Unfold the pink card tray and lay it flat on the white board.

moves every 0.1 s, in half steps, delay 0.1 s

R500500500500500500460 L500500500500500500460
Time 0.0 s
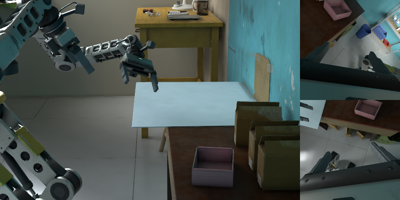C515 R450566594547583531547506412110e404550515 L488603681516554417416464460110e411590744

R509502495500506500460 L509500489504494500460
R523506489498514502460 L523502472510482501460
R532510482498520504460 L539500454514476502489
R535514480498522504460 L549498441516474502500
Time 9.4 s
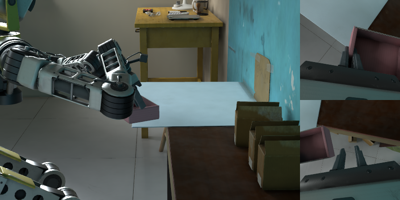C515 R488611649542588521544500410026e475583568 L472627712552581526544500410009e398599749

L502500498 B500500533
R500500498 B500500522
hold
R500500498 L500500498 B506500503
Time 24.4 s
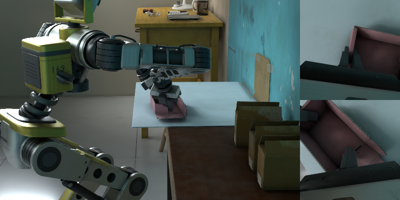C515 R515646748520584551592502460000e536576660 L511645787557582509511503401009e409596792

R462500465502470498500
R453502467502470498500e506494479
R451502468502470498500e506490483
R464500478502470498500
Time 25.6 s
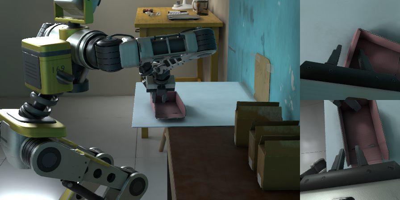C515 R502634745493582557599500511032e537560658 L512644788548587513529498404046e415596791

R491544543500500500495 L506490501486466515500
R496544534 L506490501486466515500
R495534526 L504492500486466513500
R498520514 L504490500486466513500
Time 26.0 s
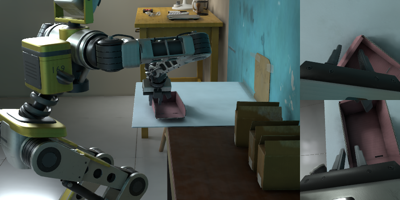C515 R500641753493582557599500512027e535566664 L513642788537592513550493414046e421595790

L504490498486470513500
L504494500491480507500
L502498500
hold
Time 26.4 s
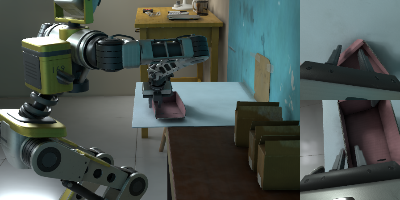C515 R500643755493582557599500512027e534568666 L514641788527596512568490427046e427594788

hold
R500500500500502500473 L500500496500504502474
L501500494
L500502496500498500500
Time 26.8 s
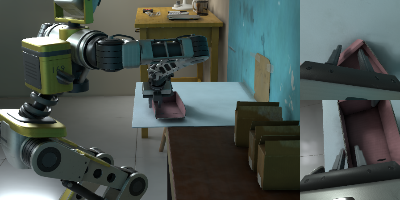C515 R500643755494582557599500511027e534568666 L514640787526596511567490426023e428594788

L502504500500494498500
R498502500 L504504502502494486500
R492506499 L506504505503494472500
L505504507504494464500
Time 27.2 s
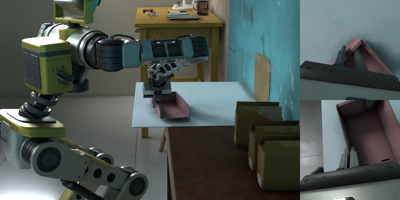C515 R500643755494582557599499511003e534568666 L514641786529595511567488427024e427595788

L505504507505494460494
L507502507505492460500
L505500507504492464524
L503496508512502481500
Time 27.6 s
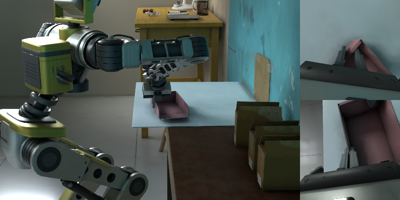C515 R500643755494581558599499513003e534568666 L515640786552585512561474425024e415599790

R500504498 L500484504520516500529
L485474494523524511500
R500504498500502500500 L469476488524526515500
L474480483524526515500
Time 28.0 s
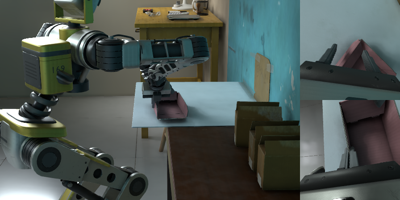C515 R500643755494582557599500511002e534568666 L514637787556581516552480417070e412597791

L486488480522524515500
L493494487513516510500
hold
hold
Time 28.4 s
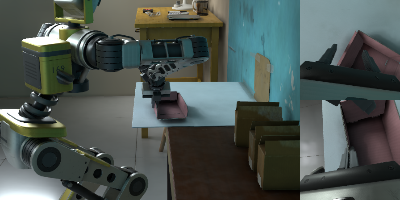C515 R500643755494582558599499510002e534568666 L510634783552583520539498408070e412594792

hold
L503520492509510507500e510498499
L504540484521522512500e521500496
L506548487524528515500
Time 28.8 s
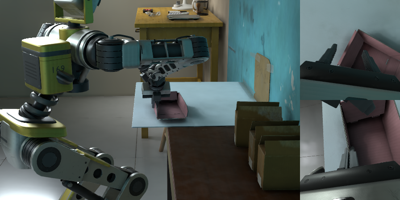C515 R500643755494582558599499510002e534568666 L510636783550584520536501407070e413594792

L506542499524528515500
L506524515522526515500
L505502525519522512500
L503482527511512507500
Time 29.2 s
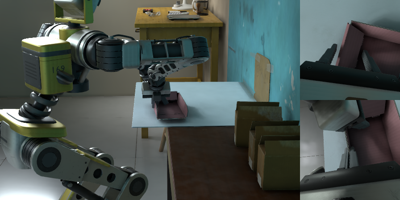C515 R500643755494582558599499510002e534568666 L511644782546585526515521403070e417594791

L499472524502504504500
L496470532486500500500
L495470542474498497493
L496476552468496496500
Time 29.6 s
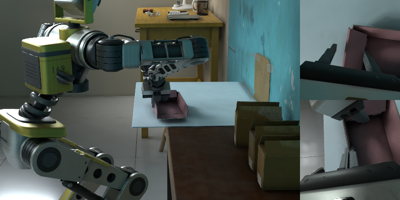C515 R500643756494580559599499511002e534569666 L511640786544587522507521403072e417591793

L496488554468496496480
L498500534478498496500
L497508530492500497482
L497522524
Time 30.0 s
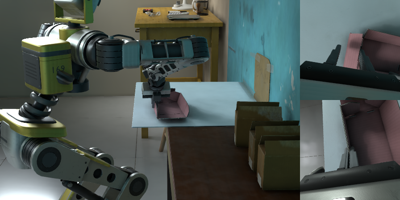C515 R500643755494581558599499510002e534569666 L511637796547588504510500400035e413589794

L498530520500500500482
L499530512
L499522506500500500486
L500512498
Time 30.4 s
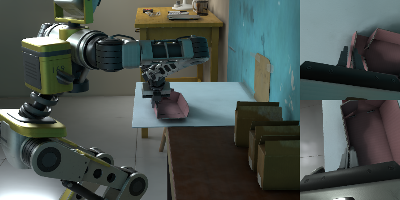C515 R500643755494581558599500510002e534569666 L510642800547588504509500400014e412591794

L498506496
L499492492
L499476488
L502462480
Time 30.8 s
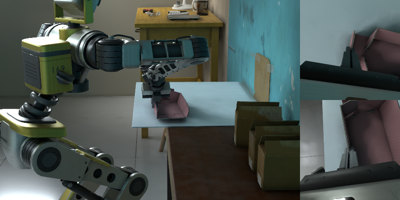C515 R499643755494581558599500510002e534569666 L510642799547588504510500400002e412591794

L503462474
L504464464494502499500
L505468456488502497500
L506474448478504496500
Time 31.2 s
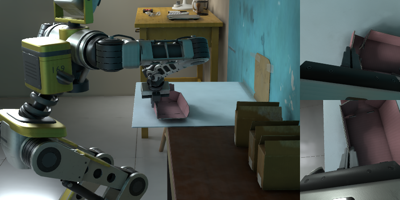C515 R499643754496580559599497511002e534569665 L510635796545589506511501401002e413588794

L501488458474502499500
L501500472480502500500
L498508496492500499540
L490516533512500501540
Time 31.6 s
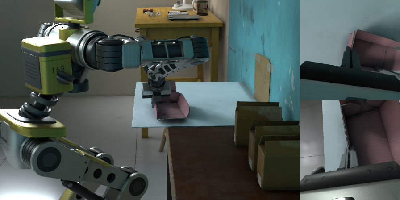C515 R500643754494581558599500510002e534569665 L511631788548588494510488401002e413588794

R502502504 L484520569526500503540
R500490504 L479526582520500502530
R499476506e497476508 L473538575
R499464508 L474548551
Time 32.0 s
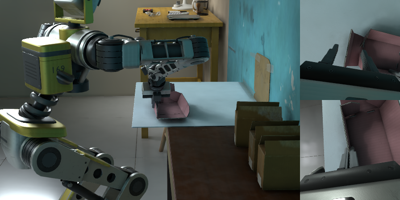C515 R500643755494581558599500510002e534568666 L509635800546589504510500400072e411588795

R499464508 L483552528
R499478508 L490550513
R497492508 L497540510
R497508506 L499520512502500500500
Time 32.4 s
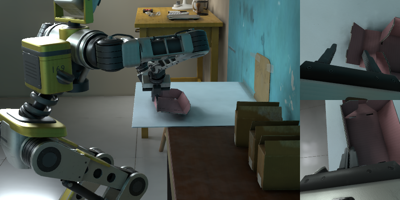C515 R500637757495582557599500510002e534563667 L505645807546588504510499400072e408591794

R501520506 L500500514
R502538504496500502500 L504482519
R500544502492500499500 L507476523
R498530502492500499500 L508492521
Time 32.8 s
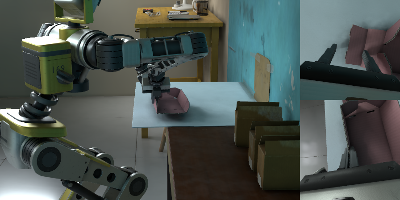C515 R499642758494583556599500510002e532567669 L505645811546588504510500400072e409590794

R500514498 L505518511
L502532502
L500530500
L500522498
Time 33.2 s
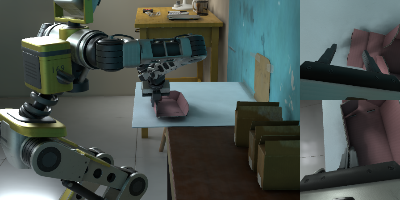C515 R499643758494582556599500510002e532568669 L506647813547588505510500400072e410592793

hold
hold
hold
hold
hold
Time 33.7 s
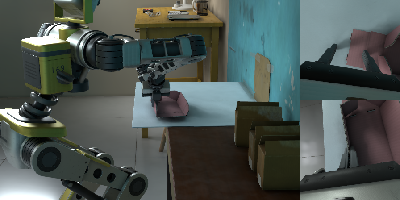C515 R499643758494582556599500510002e532568669 L506648813547588504510499400072e410592793

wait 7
L506484485
L509454471502500502460
L515444459502500500460
L511460453502500500460
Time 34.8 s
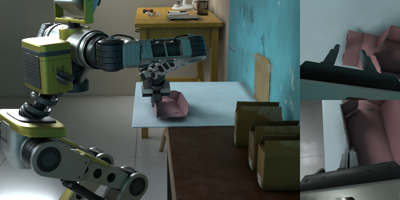C515 R499643758494583556599500511002e532568669 L507641809546588504509500400042e411590794

L510472447500500500468
L511474443
L515484425
L516498411
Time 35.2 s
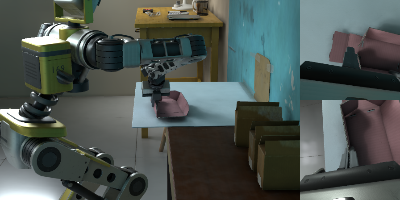C515 R499643758494583556599500511002e532568669 L510635795546588505510500400000e412589794

L509526424
L499548454e501516494
L490554485
L487542505
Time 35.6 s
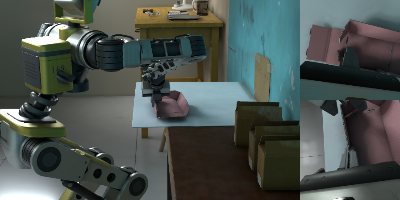C515 R499643758494583556599500511002e532568669 L511641784546588505510500400000e414591793

L488526521
L487512529
L478502534
L468502537
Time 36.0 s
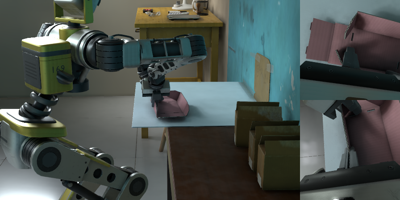C515 R499643758494583556599500511002e532568669 L507646789547588504509500400000e409592793

L461502542
L461502542
L471502527
L491500505
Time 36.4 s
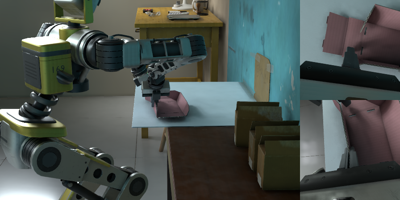C515 R499643758494583556599500511002e532568670 L500646797546589505510500400000e403591794

L519498488
L543496475
L558492446
L562488431
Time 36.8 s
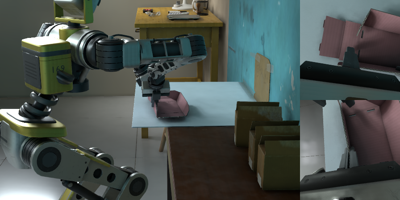C515 R499643758494583556599500511002e532568669 L505645793546588504510500400000e406591794

L568488467
L570494522
L551504546
L529512546
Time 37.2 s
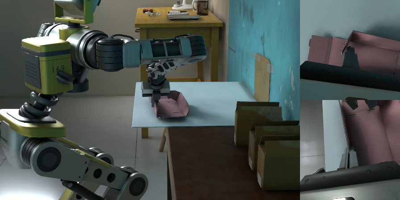C515 R499643758494583556599500511002e532568669 L519644790546589504509500400000e420593791

L523514545
L529512544
L525508529
L513504508
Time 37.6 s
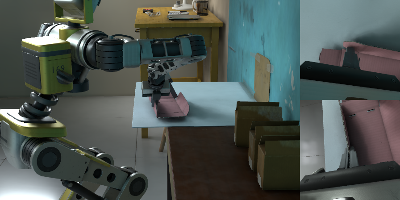C515 R500643759494583556599500511002e532568669 L525646798546589504509500400000e427593789

L483494472
L459484437502500500540
L463480415500500500540
R497508494494500499522 L490478414500500500540
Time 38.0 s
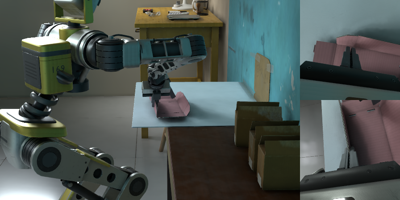C515 R500644759494583556599500510002e532568670 L520644790546589505509500400019e424593790

R491498493498500500500 L522486430500500500538
R481488492504500502525e502490496 L544492451
R470478495e500490500 L546498471
R460482495e495496509 L534504484
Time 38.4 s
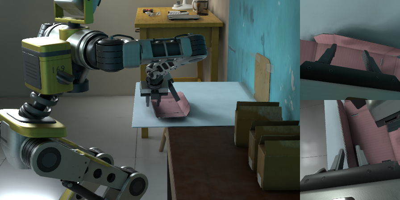C515 R496642757494582558600500510032e533567669 L527641777547588505509500400072e430594787

R460494497e492506513 L527512495
R468510496e492512513 L524520501
R472520497 L522520502e517500490
R476526497 L518520502
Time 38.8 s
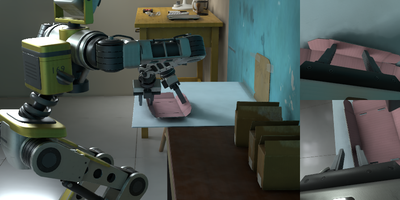C515 R490642757494582557600500510033e531568671 L531644776547588504509500400072e434594785

R480530496 L514518502
R486532496 L508522501
R492524499 L504520500
R498518500500500500500 L500518500
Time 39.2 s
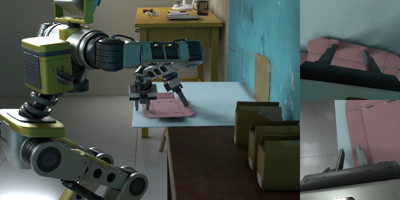C515 R486647756494582557599500510033e530573673 L534647776547588504509500400072e436595783

hold
hold
L500514500500498502500
hold
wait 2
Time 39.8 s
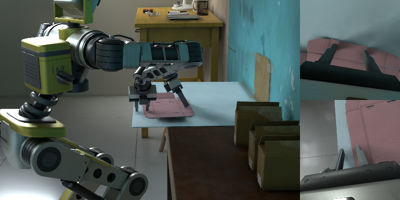C515 R486647756495581558600499510032e530574673 L534647776547588504509500400072e436595783

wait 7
R498494500 L500486500500500502508
R500472498498500502540 L496456504
R503446490500500502540 L477424522
R506432479500500500536e516446480 L455418539
R508432461e520442464 L451438543e469480525
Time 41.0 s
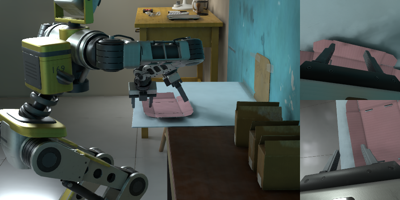C515 R486642755494582557600500510072e531570672 L532639778546589504509500400080e435591786

R512436445e524448448 L458460537e457482525
R515446437e523458440 L460474534
R513452437e521464436 L458472537
R513456443e517466440 L451462543
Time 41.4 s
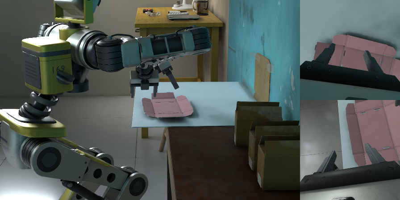C515 R488628745495582558600500510080e536559662 L522629786546589504509500400080e425587792

R512464449e512470445 L442460550
R509472457 L446464548
R508476465 L457470539500500500500
R504486478 L475482521
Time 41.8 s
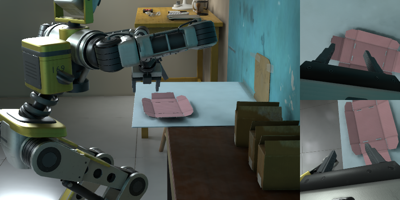C515 R491620734495582558600500510080e538553650 L511621796546589504509500400080e414583796

L491494507
hold
hold
hold
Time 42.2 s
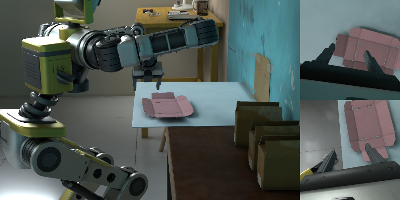C515 R491618731495582558600500510080e539552647 L508618799546588504509500400080e411581797

hold
hold
hold
hold
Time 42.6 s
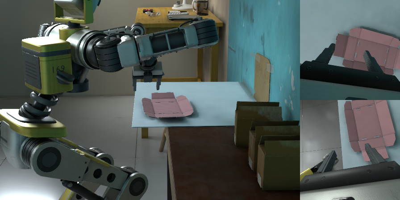C515 R491618731495582557600500510080e539552647 L508618799546589505509500400080e411581797

hold
hold
hold
hold
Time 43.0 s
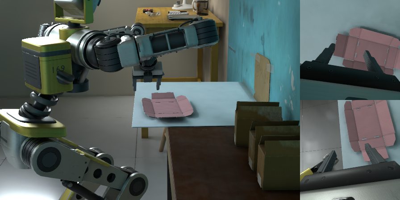C515 R491618731495582557600500510080e539552647 L508618799546589505509500400080e411581797

done
